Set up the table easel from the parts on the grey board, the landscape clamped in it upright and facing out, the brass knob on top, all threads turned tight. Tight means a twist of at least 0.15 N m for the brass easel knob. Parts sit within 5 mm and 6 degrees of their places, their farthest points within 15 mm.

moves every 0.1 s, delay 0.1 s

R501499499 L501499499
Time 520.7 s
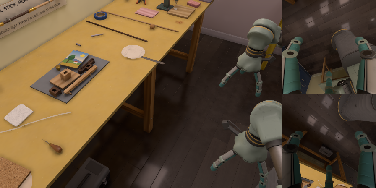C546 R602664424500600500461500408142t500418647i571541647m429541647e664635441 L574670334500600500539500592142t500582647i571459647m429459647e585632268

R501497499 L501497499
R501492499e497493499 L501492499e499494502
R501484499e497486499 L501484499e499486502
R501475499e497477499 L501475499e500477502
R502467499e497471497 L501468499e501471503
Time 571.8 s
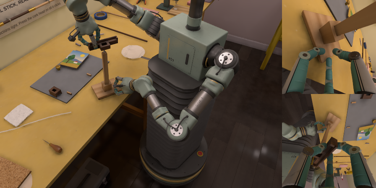C546 R443646468512597522453486587026t500486649i519515647m481515648e442604524 L463724481438557554457418538024t500520647i518490647m483490647e539708394

hold
hold
R501502501
R500506501
R500509501
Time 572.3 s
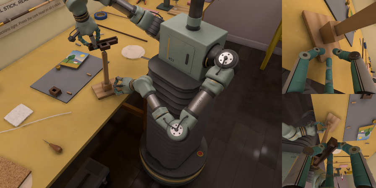C546 R442646468512597522453486587026t500486649i519515647m481515648e442604524 L463724481438557554457418538024t500520647i518490647m483490647e539708394

R500511501
R501511501
R501512502
R501513502
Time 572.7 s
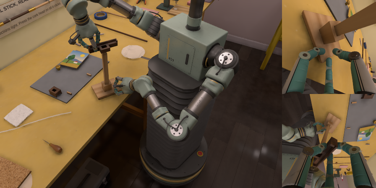C546 R442650469512597522453486587026t500486649i519515647m481515648e440606525 L463724481438557554457418538024t500520647i517490647m483490647e538708394

R500515502
R500521503 Li500497501
R499527503
R499537505
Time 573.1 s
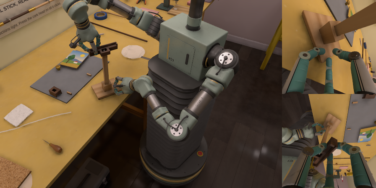C546 R441656469512597522453486587026t500486649i519515647m481515648e438610526 L463724481438557554457418538024t500520647i517490647m483490647e538708394

R498545506
R497553507
R497558507
R497561507
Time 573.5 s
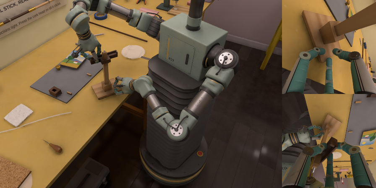C546 R440670471512597522453486587026t500486649i519515647m481515648e434619528 L463724481438557554457418538024t500520647i517490647m483490647e539708394

R497562507 Li501497500
R498561508 Lm499496501
R498559508
R498554507
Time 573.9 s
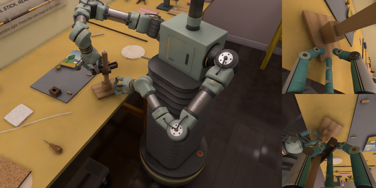C546 R439689473512597522453486587026t500486649i519515647m481515648e429631530 L463724481438557554457418538024t500520647i517490646m483490647e539708394

R498547506
R499538505 Lm498495501
R499529504
R500521503
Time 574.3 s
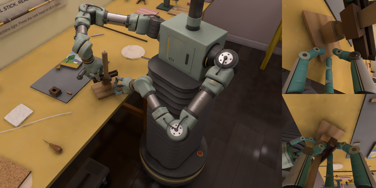C546 R438704475512597522453486587026t500486649i519515647m481515648e427640532 L463724481438557554457418538024t500520647i518490646m483490646e539708393

R500514502
R501508501
hold
hold
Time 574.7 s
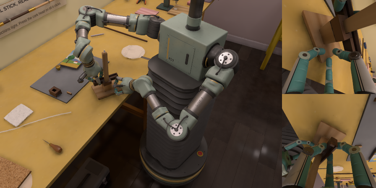C546 R437709476512597522453486587026t500486649i519515647m481515648e427644533 L463724481438557554457418538024t500520647i517490646m483490646e539708394

hold
hold
Li500497501
hold
hold
R502498500 Lm499495501
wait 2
Rt500488498i512507500m488507500
Rt500489497i510506499m490506499
Rt500490497i510506499m490506499
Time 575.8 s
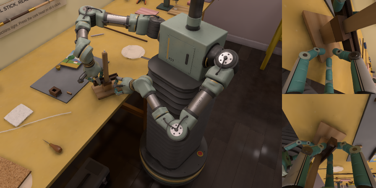C546 R437709476512597522453486587032t500482648i522516647m479516647e427644533 L463724481438557554457418538024t500520647i517490647m482490646e539708394

Rt500485498i512507499m488507499
Rt500488500i507502500m492503500 Lm499495502
Rt500493501i504500500m495500500
Rt500500501i501498500m499498500
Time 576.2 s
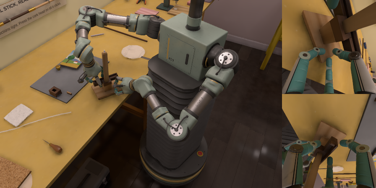C546 R438709476512597522453486587061t500466646i534522646m466523647e427644533 L463724481438557554457418538024t500520647i517490647m483490647e539708394

Rm500498500 Li500496501
Rt500502500i500499500
Lm499495501
hold
Ri500499500
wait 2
R496489496t500488500i504502500m496502500
R490480493t500479500i511507500m489506500
R478472498497503502500t500473500i518511500m482510500
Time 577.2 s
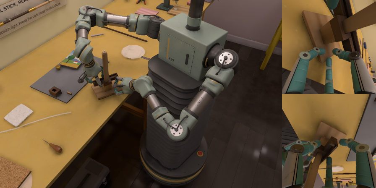C546 R437709476512597522453486587061t500465647i535520646m465521647e427643533 L463724481438557554457418538024t500520647i517490647m483490647e539708393

R468471508495506504500t500473500i522513500m478513500
R461480527491510506500t500475500i524514500m476514499
R458492544488514507500t500478500i520511500m480511499
R460503555485517508500t500488500
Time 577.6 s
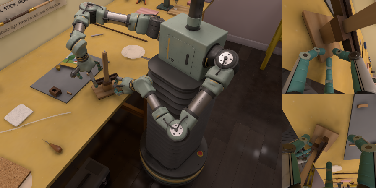C546 R429701477510598517457489590120t500432647i558534647m442534648e428640537 L463724481438557554457418537024t500520647i517490647m483490647e539708394

R463508559484518509500t500494499
R466509558483518508500i501501500
R468507556483519507500 Lm499495500
R469505554482519506500
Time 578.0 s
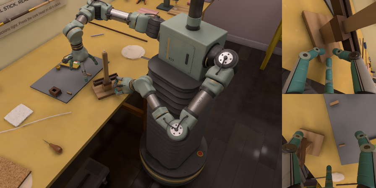C546 R416703493504600499475502597142t500419647i571541647m429541646e434646561 L463724481438557554457418538024t500520647i517490647m483490647e539708393

R470502553482519506500
R470500554482519505500 Lm499496501
R470497554481518504500
R469495555481518503500
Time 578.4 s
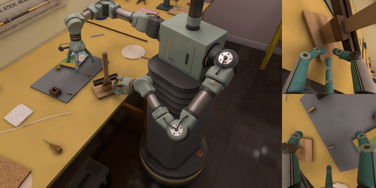C546 R406705509496598480494520598142t500418646i571541647m429541646e445653581 L463724481438557554457418538024t500520647i517490647m482490646e539708393

R468492556480518502500 Li501497500
R466492559480518501500
R465494561480517501500e525514521
R468504557482515500500
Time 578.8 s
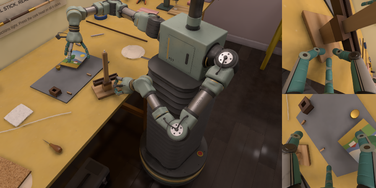C546 R395703526489591461512540591142t500418646i571541647m429541646e456658593 L463724481438557554457418538024t500520647i517490646m483490646e539708393

R473516548485513500500 Lm499496502
R482526532489509500500
R491528517493506500500
R497521507
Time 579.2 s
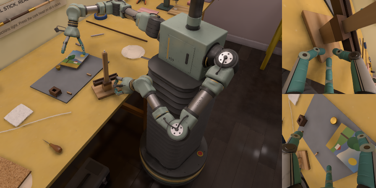C546 R386706541482583448525555580142t500418646i571541647m429541646e461662598 L463724481438557554457418538024t500520647i518490646m483490646e539708393

hold
R501504501
Li501497501
hold
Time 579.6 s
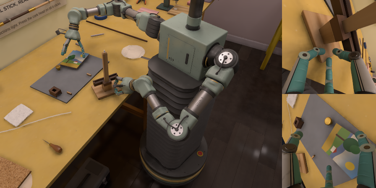C546 R384712543481582446527558577142t500418646i571541647m429541646e462663598 L463724481438557554457418538024t500520647i517490646m483490647e539708393

hold
Ri505503497m495503497
hold
Li500497501
hold
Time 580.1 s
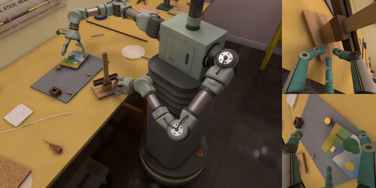C546 R384712543481582446527557577142t500418646i575543645m425543644e462663598 L463724481438557554457418538024t500520647i517490646m483490647e539708393

Lm498495501
hold
Li501497501
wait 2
R501506500
R500515501
R500520501
R501520501
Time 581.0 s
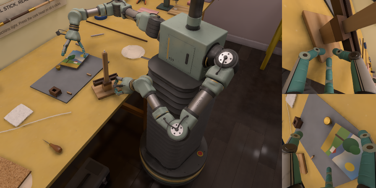C546 R384714543481582446527557577142t500418646i576544644m424544644e462663598 L463724481438557554457418538024t500520647i517490646m483490647e539708393

R501516500
R502512500 Li501497502
hold
hold
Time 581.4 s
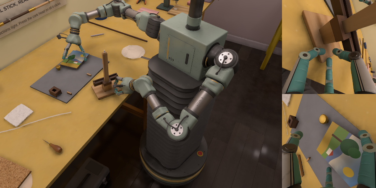C546 R384720543481582446527558577142t500418646i576544644m424544644e462663598 L463724481438557554457418538024t500520647i517490647m483490647e539708393

Li502496501
R501499500
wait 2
Ri494496503m506496503
Ri494496502m508495503
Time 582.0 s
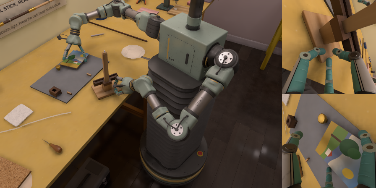C546 R384721543481582446527558577142t500418646i576544644m424544644e462663598 L463724481438557554457418538024t500520647i517490647m483490647e539708393

Ri494496501m508496502 Li502496500
Ri495497501m506497501
Ri494497500m506497500
Ri491497501m508497501
